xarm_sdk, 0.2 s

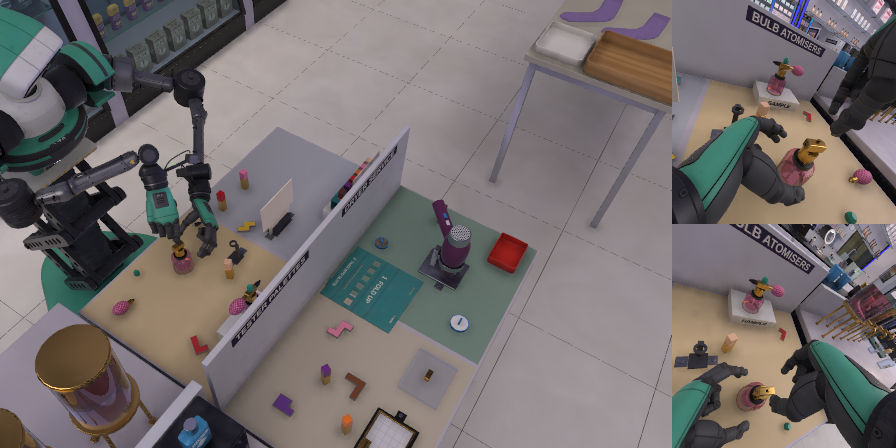R 612 -44 161, 0 -1 -100, 79 -61 1, 22, tips 15 21 124, 15 72 126, 7 44 74, -10 40 66, -22 39 59. L 610 -10 64, 0 -87 -50, -100 0 -1, 78, tips 15 0 124, 24 -94 125, 6 -93 125, -10 -40 66, -21 -39 60. Base. Camera 1459 -640 1397, -32 54 -78, 84 54 3
right.set_servo_cartesian([612.2, -44.4, 161.4, 179.4, 0.3, 52.2])
right.set_gripper_position(196)
right.move_thumb(15.3, 20.8, 124.1)
right.move_index(15.0, 72.5, 125.9)
right.move_middle(6.7, 43.5, 74.0)
right.move_ring(-9.8, 40.2, 65.8)
right.move_little(-21.7, 39.4, 59.4)
left.set_servo_cartesian([610.1, -9.9, 64.1, -179.0, -60.1, -91.0])
left.set_gripper_position(692)
left.move_thumb(15.2, -0.3, 124.1)
left.move_index(24.1, -93.5, 124.9)
left.move_middle(6.1, -93.4, 125.0)
left.move_ring(-9.6, -40.1, 65.7)
left.move_little(-21.4, -39.4, 59.6)
base.move(0.0, 0.0, 0.0)

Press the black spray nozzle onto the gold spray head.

right.set_servo_cartesian([612.4, -44.6, 160.6, 179.4, 0.4, 52.2])
right.move_thumb(15.4, 20.3, 124.5)
right.move_index(15.3, 72.8, 126.0)
right.move_middle(6.6, 43.6, 74.2)
right.move_ring(-9.9, 40.2, 65.7)
right.move_little(-21.5, 39.4, 59.5)
left.set_servo_cartesian([609.3, -7.8, 65.5, -179.2, -60.1, -91.0])
left.set_gripper_position(691)
left.move_thumb(15.2, 0.0, 124.2)
left.move_index(24.1, -93.6, 124.9)
left.move_middle(6.1, -94.0, 124.8)
left.move_ring(-9.6, -40.2, 65.7)
left.move_little(-21.3, -39.4, 59.6)
